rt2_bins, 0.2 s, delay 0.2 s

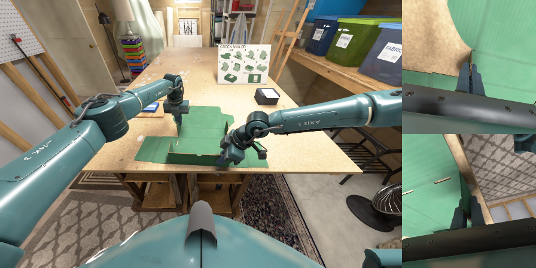R 423 -73 46, 9 41 -91, -98 18 -2, 9. L 646 111 52, 4 0 -100, -6 -100 0, 2. Base. Head 0 43. Camera 112 0 471, 73 0 -68, 0 -100 0

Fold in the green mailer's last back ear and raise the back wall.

0 128 128 128 128 128 128 255 123 128 132 127 106 127 245 128 128 128 128 128
